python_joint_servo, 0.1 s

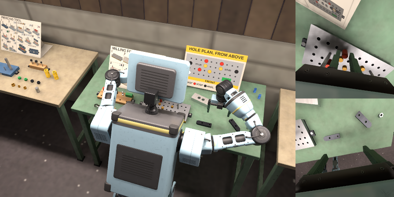R joints 137 73 -77 124 111 -110 56, 377 -342 184, -1 0 -100, 0 -100 0, 110. L joints 128 21 -94 97 -85 88 -91, 503 56 51, 0 0 -100, 24 -97 0, 28. Torso joints 344. Base. Camera -763 -315 1468, 64 24 -73, 31 -95 -4
right.servo_j([2.388, 1.269, -1.336, 2.165, 1.941, -1.928, 0.978])
right.gripper.move(0.110)
left.servo_j([2.227, 0.371, -1.636, 1.687, -1.479, 1.533, -1.589])
left.gripper.move(0.028)
torso.move(0.344)
base.move(0.000, 0.000, 0.000)

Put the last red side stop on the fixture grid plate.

left.servo_j([2.242, 0.371, -1.623, 1.684, -1.463, 1.549, -1.590])
